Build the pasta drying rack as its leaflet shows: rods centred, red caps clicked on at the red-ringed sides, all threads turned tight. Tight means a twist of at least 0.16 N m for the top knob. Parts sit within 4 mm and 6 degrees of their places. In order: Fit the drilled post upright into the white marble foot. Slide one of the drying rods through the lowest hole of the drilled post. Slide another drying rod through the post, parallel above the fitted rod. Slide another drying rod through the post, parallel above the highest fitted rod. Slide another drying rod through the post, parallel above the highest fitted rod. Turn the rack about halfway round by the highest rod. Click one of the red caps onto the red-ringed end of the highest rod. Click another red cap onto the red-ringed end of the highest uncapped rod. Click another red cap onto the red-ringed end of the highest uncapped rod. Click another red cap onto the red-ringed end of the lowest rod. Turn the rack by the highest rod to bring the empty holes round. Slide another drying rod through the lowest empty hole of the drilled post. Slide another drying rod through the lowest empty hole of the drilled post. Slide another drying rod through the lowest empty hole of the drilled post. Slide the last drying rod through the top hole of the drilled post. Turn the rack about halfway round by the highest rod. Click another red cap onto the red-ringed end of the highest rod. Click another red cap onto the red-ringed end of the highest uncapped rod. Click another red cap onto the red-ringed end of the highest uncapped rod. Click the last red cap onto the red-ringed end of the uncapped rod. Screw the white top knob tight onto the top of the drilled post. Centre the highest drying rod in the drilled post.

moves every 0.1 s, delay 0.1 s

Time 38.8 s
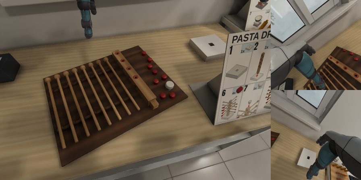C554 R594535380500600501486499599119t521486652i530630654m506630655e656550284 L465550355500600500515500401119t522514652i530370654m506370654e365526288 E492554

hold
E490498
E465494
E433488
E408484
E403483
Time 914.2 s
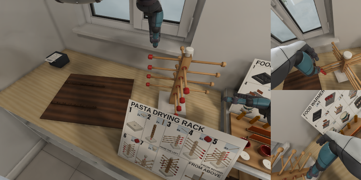C548 R607611339435538566575546547119t522487652i530630654m506630655e665554189 L519565380516598486495487401024t522464653i533419655m509419655e398509339 E517548

L466489507481486481500
L471495505482486482500
L474501504482485482500
L476507503481485482500
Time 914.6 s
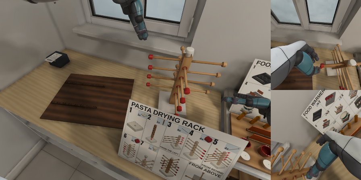C548 R607611339435538566575546547119t522487652i530630654m506630655e665554189 L507561381544584469508462408024t522464653i533419655m509419655e380516331 E517548

L478514503481485481500
L482520503482485481500
L485526503482485482500e475522481
L489531502482486482500
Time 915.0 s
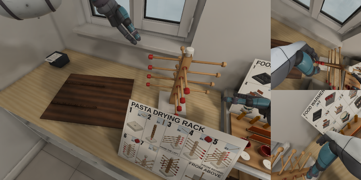C548 R607611339435538566575546547119t522487652i530630654m506630655e666554189 L500565382570560463513437423024t522464653i533419655m509419655e368527323 E517548

L492537501482486482500
L495545500482485481500
L498549500482485481500
L501555499482485481500e490527489
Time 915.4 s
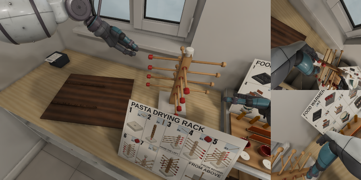C548 R607611339435538566575546547119t522487652i530630654m506630655e665554189 L498580383589531467508418444024t522464653i533419655m509419655e360537317 E517548

L504557499482485482500
L512549497486488486500
L519536496490491490500
L522518495495495494500
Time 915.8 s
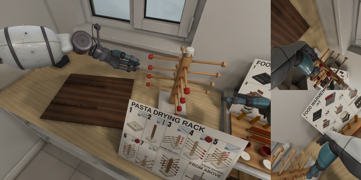C548 R607611339436538566575545547119t522487652i530630654m506630655e666554189 L501598382598504480496407464024t522464653i533419655m509419655e358548313 E517548

L518508496
L511500498500500500500
hold
hold
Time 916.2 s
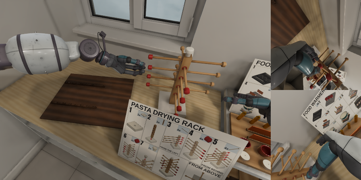C548 R607611339435538566575546547119t522487652i530630654m506630655e665554189 L507602381599500483494406467024t522464653i533419655m509419655e361551316 E517548

hold
L500500500
hold
hold
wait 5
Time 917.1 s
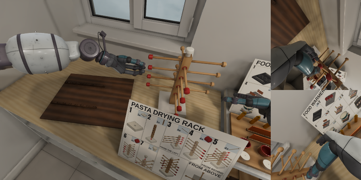C548 R607611339435538566575546547119t522487652i530630654m506630655e665554189 L507602381599500483494406467024t522464653i533419655m509419655e361551317 E517548

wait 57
L508499499
L516499499
L520499499e511494512
L518500500501499501500e511494511
L511499500
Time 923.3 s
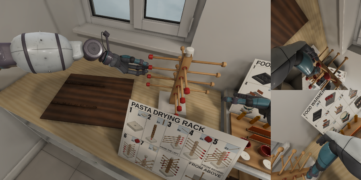C548 R607611339436538566575545547119t522487652i530630654m506630655e666554189 L512601381599500483494406467024t522464653i533419655m509419655e364551320 E517548

L504500499500500500500
hold
L499500500t500497500i500501500m500503500
Lt500494500i500505500m500506500
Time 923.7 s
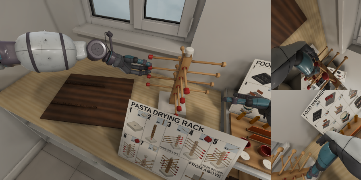C548 R607611339435538566575546547119t522487652i530630654m506630655e665554189 L515602381599501483495406466024t522464653i533419655m509419655e366551321 E517548

hold
Lt500495500i500505500m500506500
Lt499500500i500505500m500501499
Li500505500
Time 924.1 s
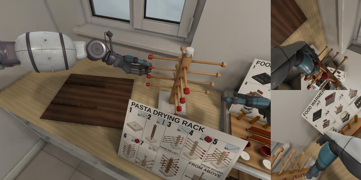C548 R607611339435538566575546547119t522487652i530630654m506630655e665554189 L515602381599501483495406466015t522460654i533424655m510424655e366550321 E517548

Lt500496499i500501500m499503499
Lt501493498m499504499
hold
Li500501499
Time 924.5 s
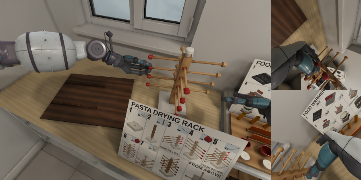C548 R607611339435538566575546547119t522487652i530630654m506630655e665554189 L515602381599501483495406466014t521460654i534426655m509425655e366550321 E517548

Li500502499
Lt500495499
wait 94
Lt499495499i499502499
hold
